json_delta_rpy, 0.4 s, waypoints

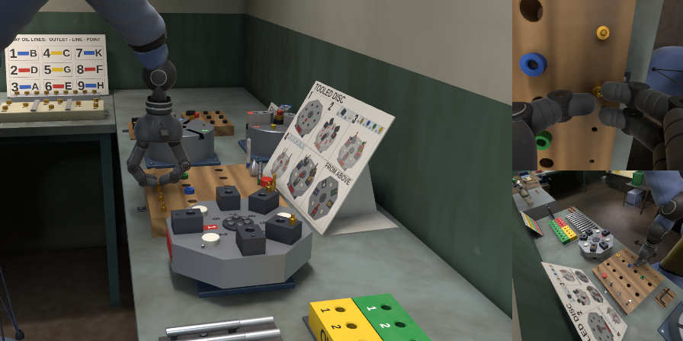R 456 -448 860, -3 2 -100, -92 39 4, 3, tips 0 -13 158, 15 13 160, -15 12 160. Camera -166 -1609 1356, 59 74 -33, 79 -61 3

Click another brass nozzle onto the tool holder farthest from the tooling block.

{"arm": {"position": {"x": 0.2, "y": 0.0, "z": -0.1}, "grip": 0.00, "thumb": {"thumb_x": 0.0, "thumb_y": 2.8, "thumb_z": 0.1}, "index": {"index_x": 0.0, "index_y": -3.8, "index_z": -0.4}, "middle": {"middle_x": 0.0, "middle_y": -3.4, "middle_z": 0.1}}}
